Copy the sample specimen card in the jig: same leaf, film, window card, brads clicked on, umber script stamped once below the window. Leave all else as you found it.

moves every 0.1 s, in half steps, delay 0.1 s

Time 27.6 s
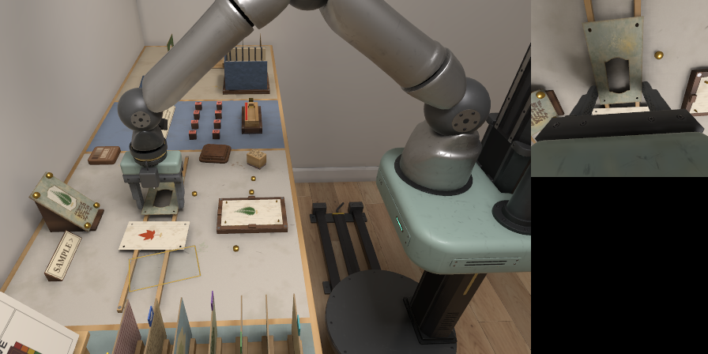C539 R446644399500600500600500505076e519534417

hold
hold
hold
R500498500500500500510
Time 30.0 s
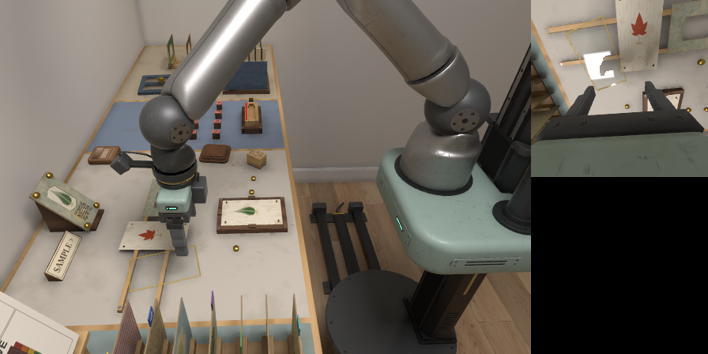C539 R467631367500600500493500600086e526525417

R514520478500468500500
R506522490500486500500
R502512496500496500500
hold
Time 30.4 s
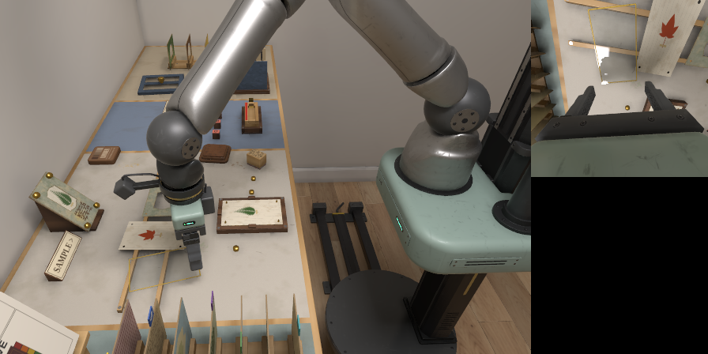C539 R470635363500600501472499596086e524527416

hold
hold
R500516500
R498532500
R498536500500500498500
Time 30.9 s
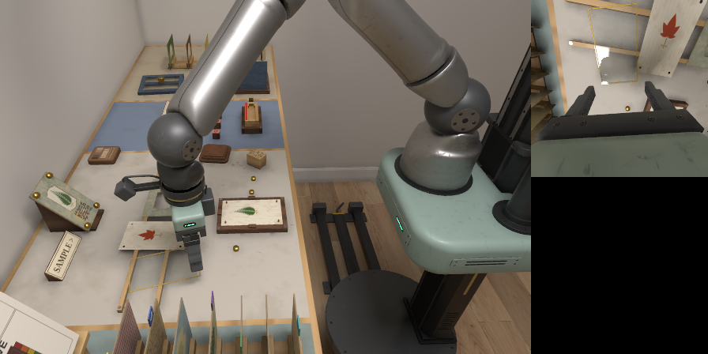C539 R470636363500600501472499596086e524528416

R500532500
R500526500
R500518502
R500508502
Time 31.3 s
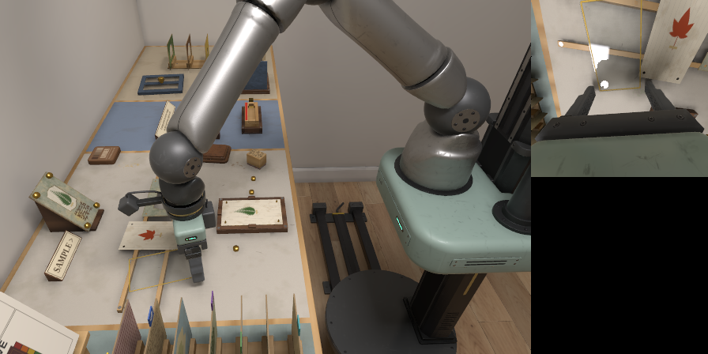C539 R470643363501600501472500596086e521531414

hold
R500500498
hold
hold
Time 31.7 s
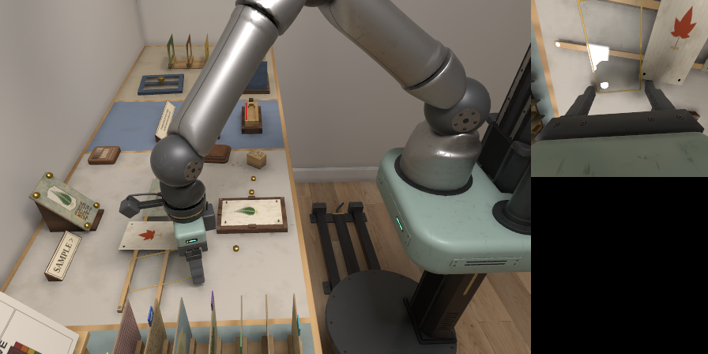C539 R470644363501600500472500596086e520532414

hold
R500500500500500500489
hold
hold
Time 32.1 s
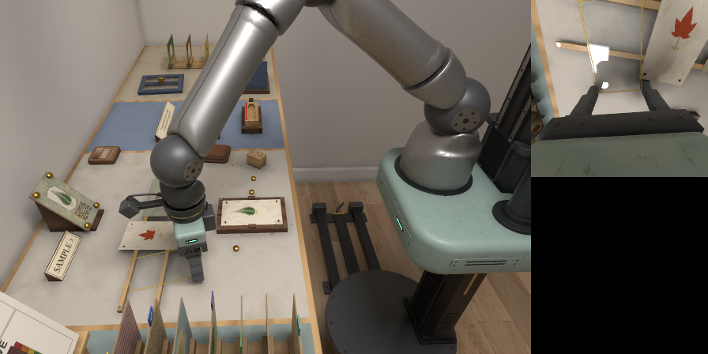C539 R470644363501600501472500596076e520532414

hold
R504486504
R510462508500502500500
R528456524500506500500
R556472548500510500500
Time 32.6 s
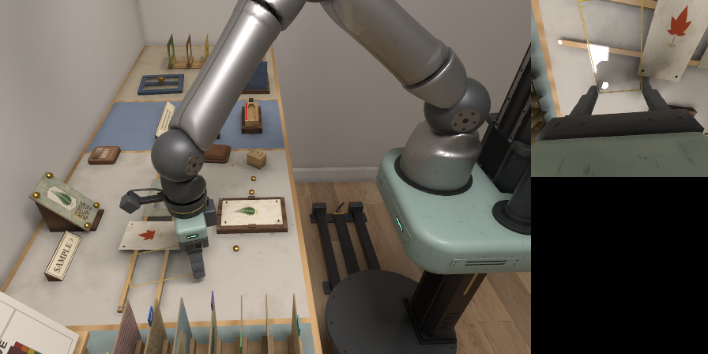C539 R471640364500600500473500596076e523529415

R578488562500512500500e556446538
R584496568500514500500
R584500570500514500500
R584500568500514498500
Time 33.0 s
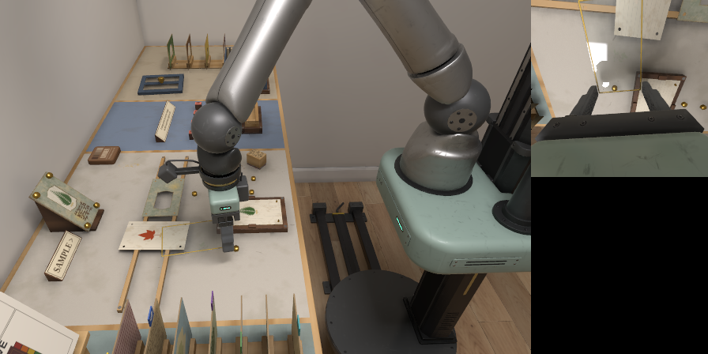C539 R486637376500600500482500598076e534517422

R584500568500514498500
R580500566500514498500
R566506552500512500500
R540516532500508500500
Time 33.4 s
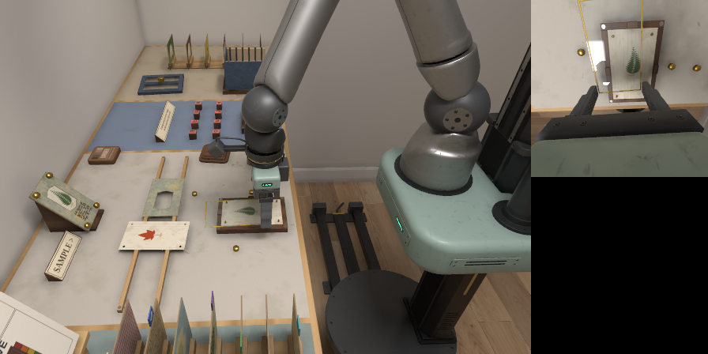C539 R504637391500600500492500600076e549508426

R518518516
R506510506
hold
hold
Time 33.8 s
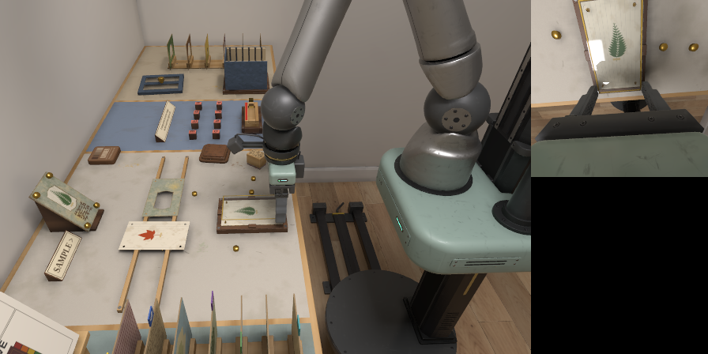C539 R510640395500600500496500600076e551507426

hold
hold
R498500498
hold
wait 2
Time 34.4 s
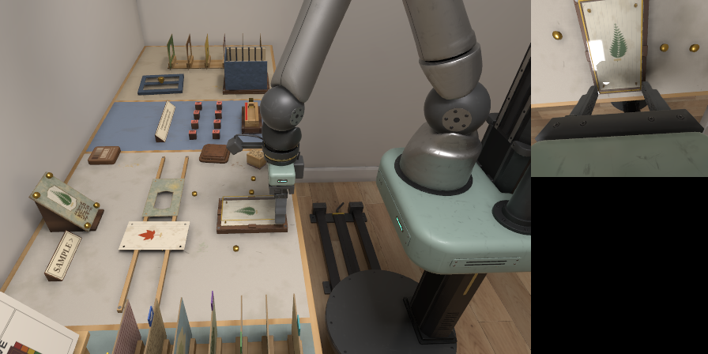C539 R509640395500600500496500600076e551507426

R500508500
R500514500
R500514500
R500510500
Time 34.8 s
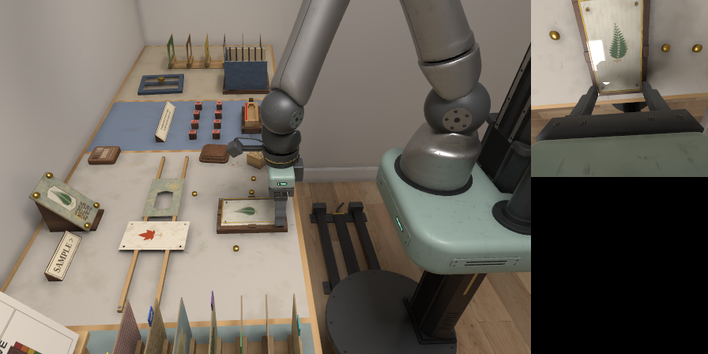C539 R509642395501600500496500600076e549507426

R500506500
hold
hold
R500500500500500500510
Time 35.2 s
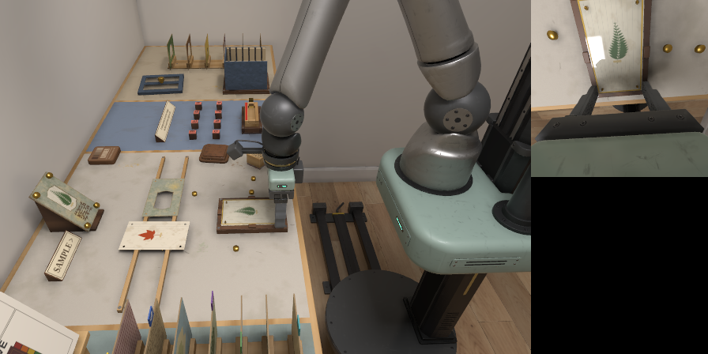C539 R509643395500600500496500600076e548508426

hold
hold
hold
R500496500
R498472502500498500500
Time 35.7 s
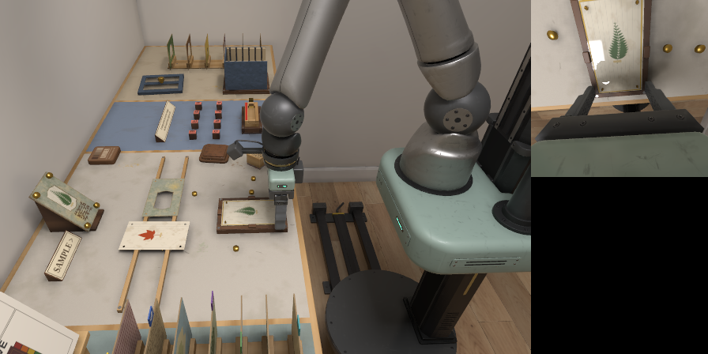C539 R509643395500600500496500600086e548508426

R490450502500494500500
R462448504500474500500e516496528
R432462506500452498500
R412480510500438498500
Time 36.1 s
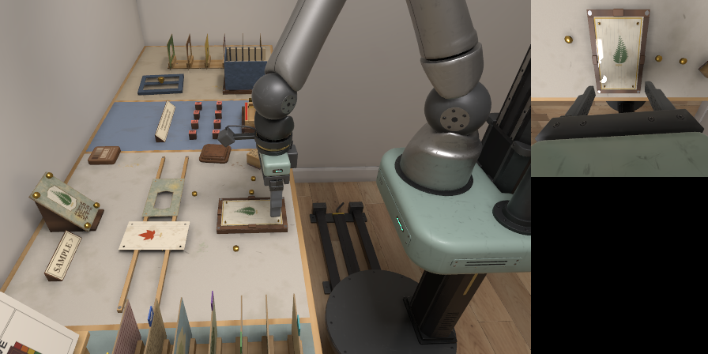C539 R504633396500600500482500598086e553506429

R408494510500432500500
R404500511500432502500
R404500513500432502500
R404500513500432500500
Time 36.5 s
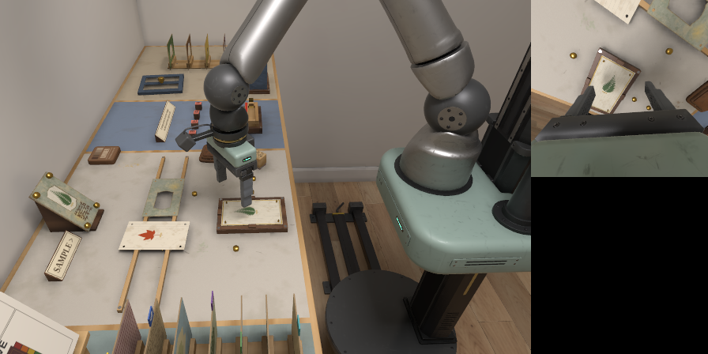C539 R483631398501600500436500577086e542514438

R404502513500432500500
R404502511500432502500e444566528
R404500511500432502500e446568522
R408500510500434502500e450568512
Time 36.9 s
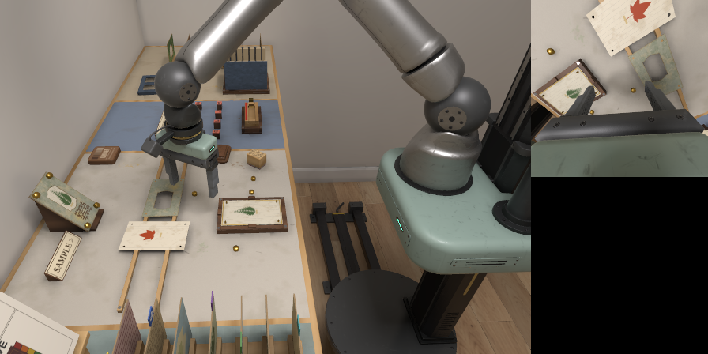C539 R462631401501600500406500535086e529528445

R416504508500438502500
R442514506500458502500
R470524502500478500500
R488518500
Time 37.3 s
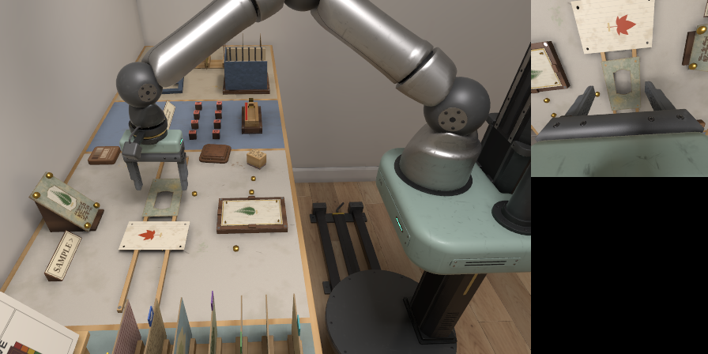C539 R447634403500600500400500498086e520542446

R496506500500498502500
hold
hold
hold
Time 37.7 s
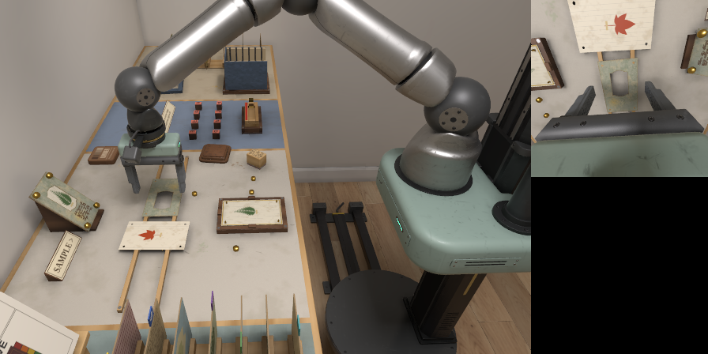C539 R446635403500600500400500495086e518544446

hold
R502500498
hold
R502500500
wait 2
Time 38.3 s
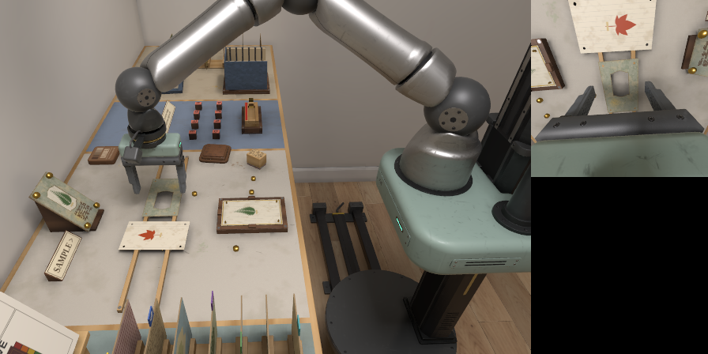C539 R446635402500600500400500495086e518543446

hold
R498516500500502500500
R498532502
R498536502500502498500
R498532500500502500500
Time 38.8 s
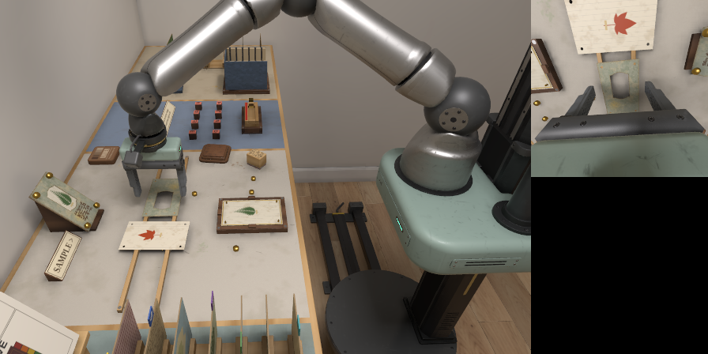C539 R446639403500600500400500497086e518545446

R498526500
R500518502
R500508500
hold
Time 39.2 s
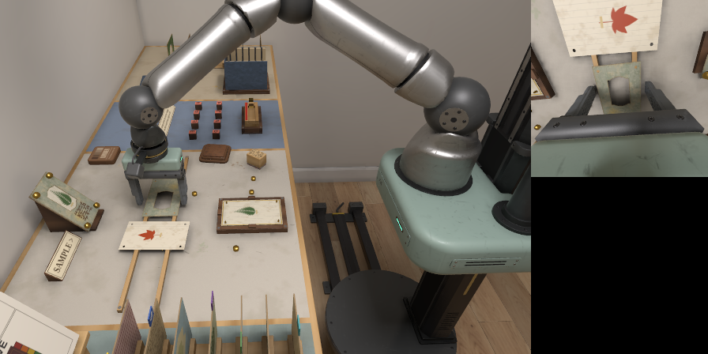C539 R446644403500600500400500497086e516548445

hold
hold
R500500500500500500489
hold
hold
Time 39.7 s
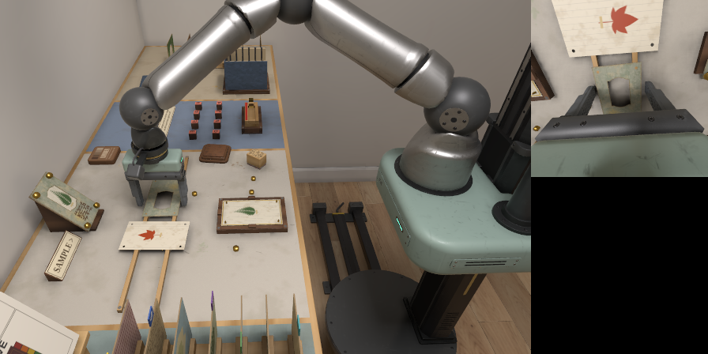C539 R446644403500600500400500497076e516548445

hold
R502486500500502500500
R506464500500506500500
R522456496500522500500e520466504
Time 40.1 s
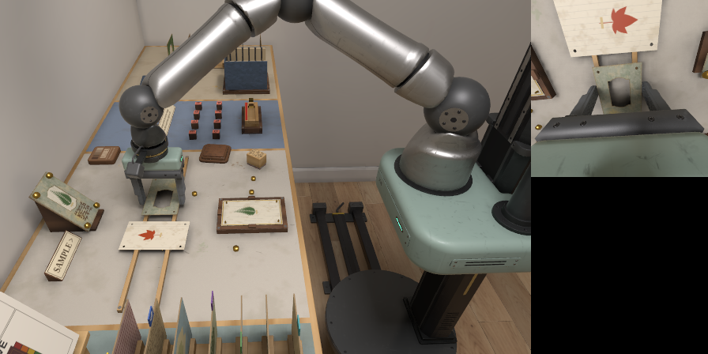C539 R446642403500600500400500499076e516547445

R544470492500546500500
R560486490500560500500
R566496488500564498500
R566500488500564498500
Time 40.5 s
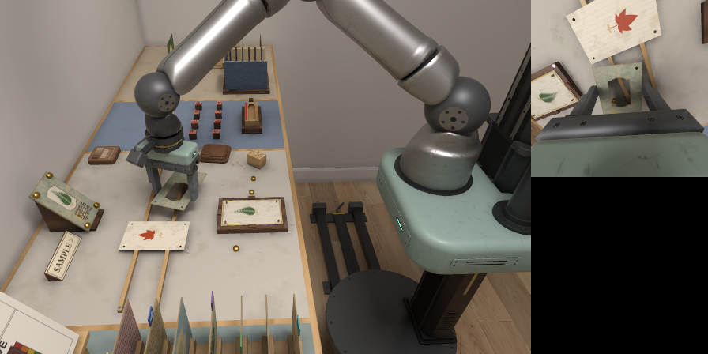C539 R456637401500600500406500533076e522537445

R564500488500566500500
R564498488500566500500
R564500488500564500500e532458480
R564500488500564498500
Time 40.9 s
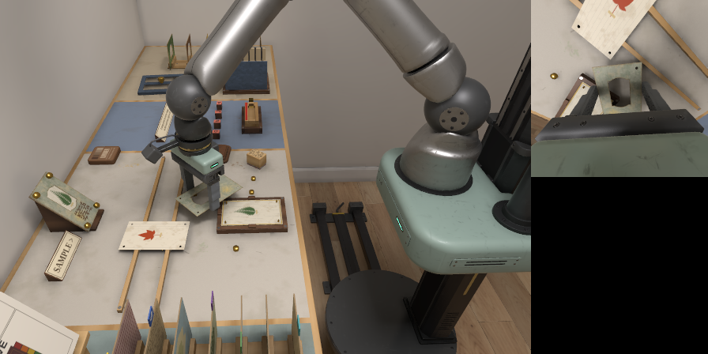C539 R470637398500600501433499574076e530526440

R564500488500566498500
R562500488500564500500
R560500488500560500500
R548506492500548500500
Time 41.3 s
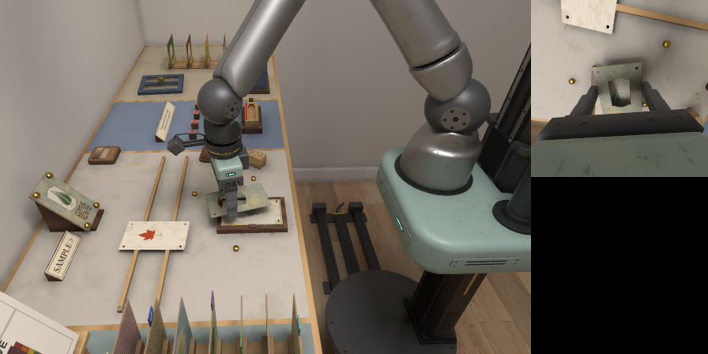C539 R484637396500600501476500597076e537517434

R528516494500530500500
R514518498498514498500
R504510500
R500502500500500500500
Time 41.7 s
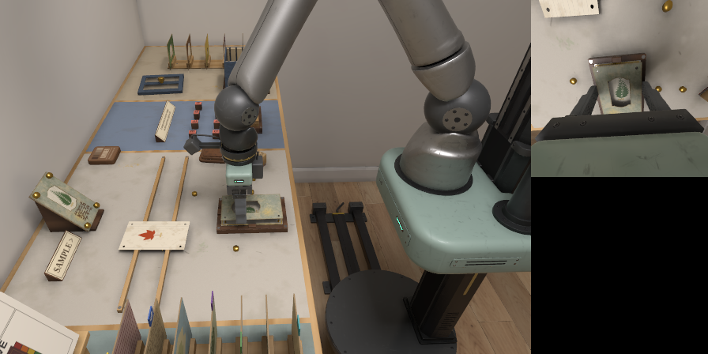C539 R490640394501600500496500600076e540514429

hold
hold
R502508500500502500500
R502514500
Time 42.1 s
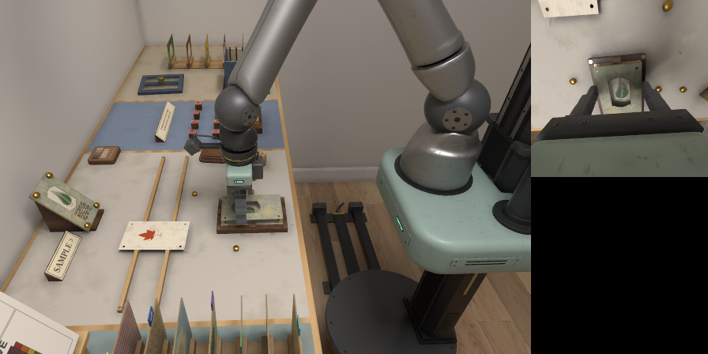C539 R490640394500600500496500600076e540514429

R500514498
R500510500
R500506500
hold
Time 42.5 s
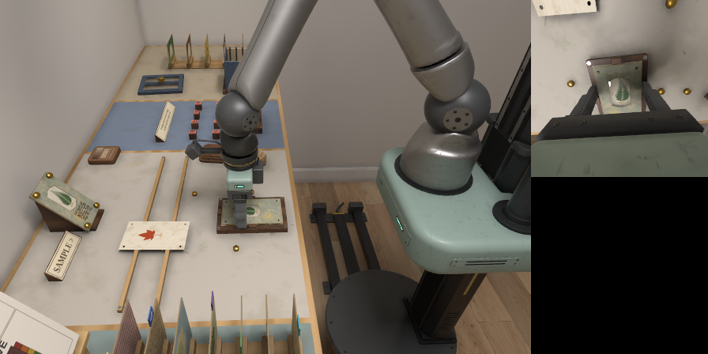C539 R490642394500600500497500600076e538515429

hold
hold
R500500500500500500510
hold
hold
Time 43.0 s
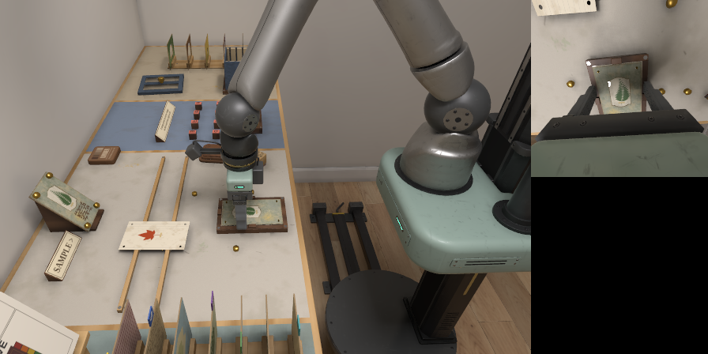C539 R490643394500600500497500600086e538515429

hold
R500488502
R502468504
R506462524
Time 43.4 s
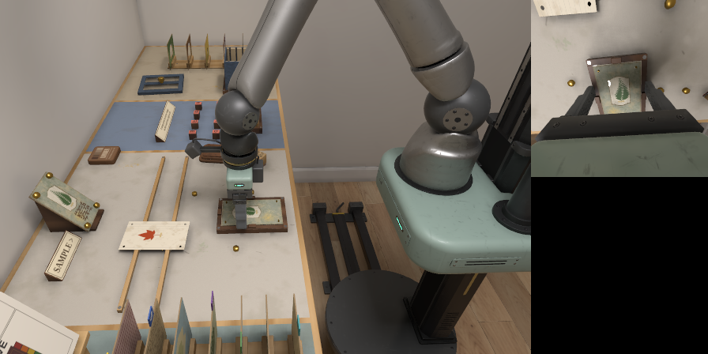C539 R490641394500600500497500600086e539515429

R510474556
R514488578e536488540
R516496580500498500500e530492540
R514506562e518496528
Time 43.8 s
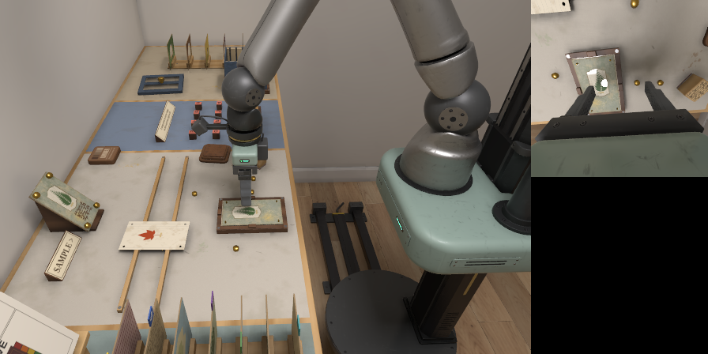C539 R493636407500600500497500600086e546511434

R508516536e500504516
R504520514
hold
hold
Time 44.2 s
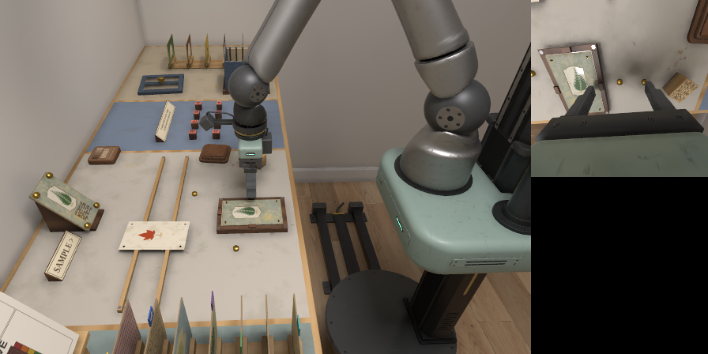C539 R494639414500600500496500600086e548511439

hold
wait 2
R500500500500500500460
R500500500500500500460
R500500500500500500460
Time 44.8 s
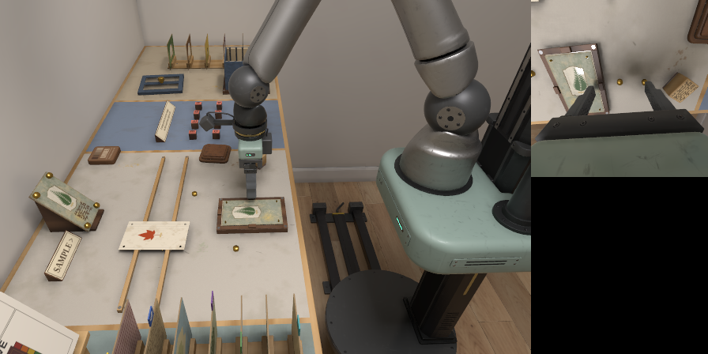C539 R494639414500600500496500600077e548511439

R500500500500500500475
hold
hold
R500502500
R500510500
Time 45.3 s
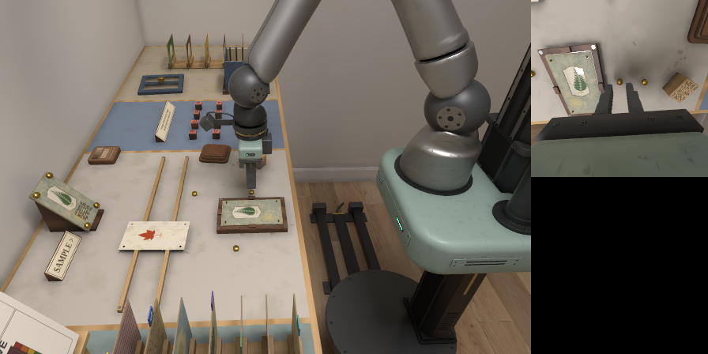C539 R494639414500600500496500600022e548511439

R500518500
R500522500
R502522502
R502520500
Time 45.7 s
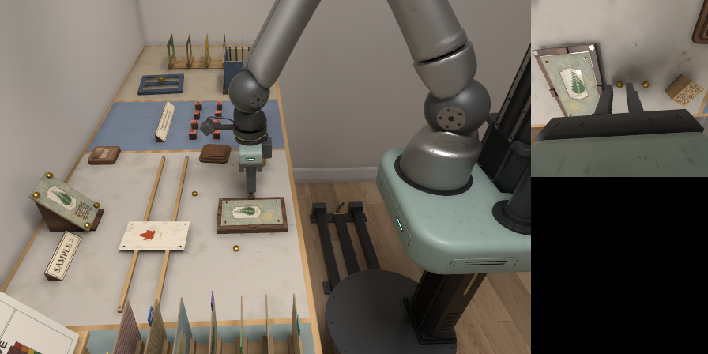C539 R494642414500600500496500600022e545513439

R500518500
hold
R500502500
R500500500
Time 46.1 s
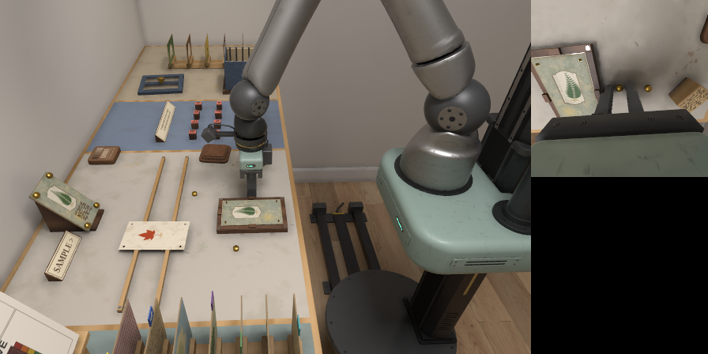C539 R495646414501600500496500600022e543514439

hold
R500500500500500500478
hold
hold
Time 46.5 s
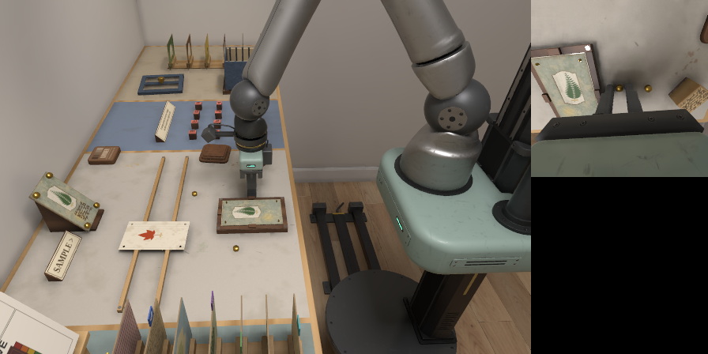C539 R495646414500600500496500600011e543514439

hold
R500496500
R500480500
R494464496
R476462476
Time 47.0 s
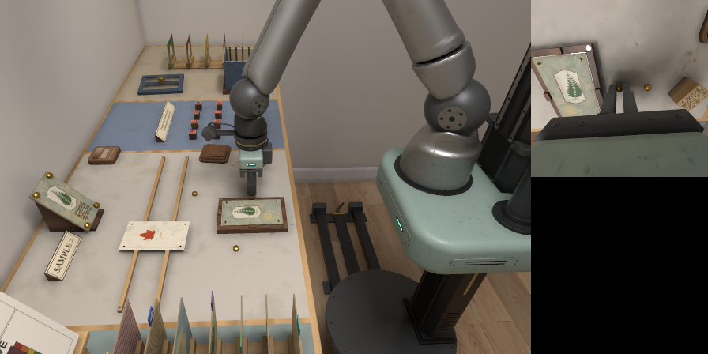C539 R495644414500600500496500600010e544513438

R456472458
R448486448
R448496452
R464508466
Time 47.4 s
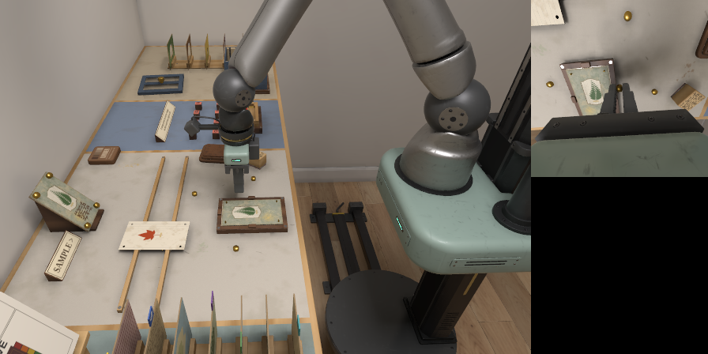C539 R487637406501600500496500600010e542514435

R482516482
R494514494
R498512498
R498510500e494508506
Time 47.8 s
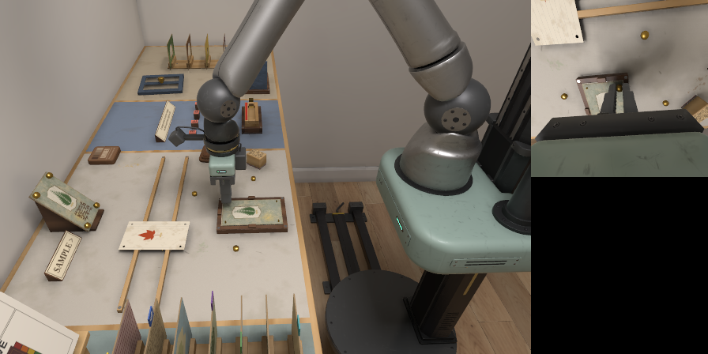C539 R481640401501600500496500600010e537517433

R500508500e494506506
R500504502
hold
hold
